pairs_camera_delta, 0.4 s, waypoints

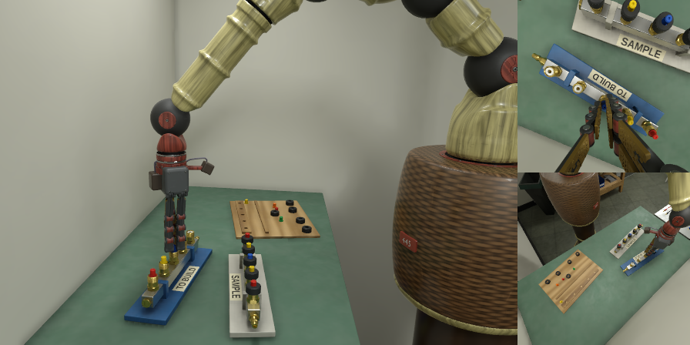R -192 155 978, -2 97 24, 43 23 -87, 8. Base. Camera 1333, 3 -97 -24

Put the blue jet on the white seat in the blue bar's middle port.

position x=+1 y=+1 z=+1 rotation rx=+0.0 ry=+0.0 rz=+0.1 grip=+12 | base forward=+0 left=+0 turn_left=+0.0
